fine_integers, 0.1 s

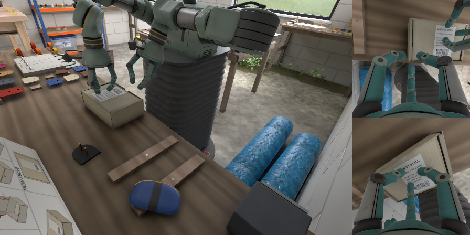R 515 33 904, 2 0 -100, -85 -53 -2, 33, tips 0 -24 147, 23 11 148, -22 11 148. L 430 158 946, 42 -10 -90, 52 -79 33, 28, tips 0 22 146, 19 -11 147, -19 -11 146. Base. Camera 767 664 1242, -59 -55 -59, -71 70 6
51487,3266,90440,-27414,15142,-237,3324,0,-2420,14725,2293,1056,14779,-2177,1106,14775,42956,15774,94647,27089,8902,5551,2835,0,2220,14633,1910,-1096,14652,-1941,-1099,14625,0,0,0

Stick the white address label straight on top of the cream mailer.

47783,3065,90342,-27413,15147,-242,3031,0,-2295,14676,1996,1133,14672,-2081,1159,14756,43369,21227,96707,27155,9017,4866,2851,0,2158,14633,1849,-1045,14618,-1923,-1100,14629,0,0,0
